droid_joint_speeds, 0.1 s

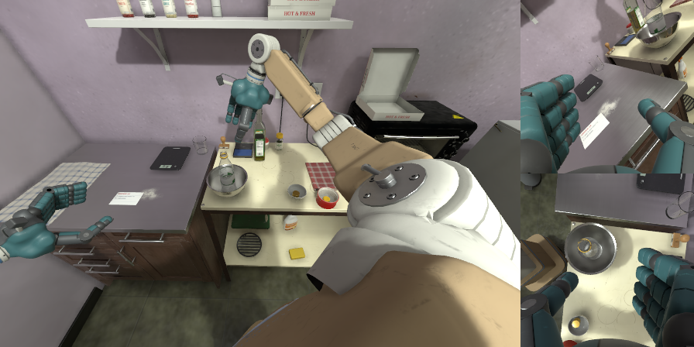R joints 42 57 83 69 -109 51, 593 -444 297, 25 23 -94, 77 -64 5, 90, tips 0 -60 181, 43 56 184, 14 56 184, -14 56 184, -43 56 184. L joints 41 18 52 91 -70 -25, 717 83 161, 34 -90 -26, -84 -16 -53, 96, tips 0 63 180, 43 -59 183, 14 -59 183, -14 -59 183, -43 -59 183. Torso joints 682. Camera 82 -61 641, 53 -51 -68, -69 -72 0

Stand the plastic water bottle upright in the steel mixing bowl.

done
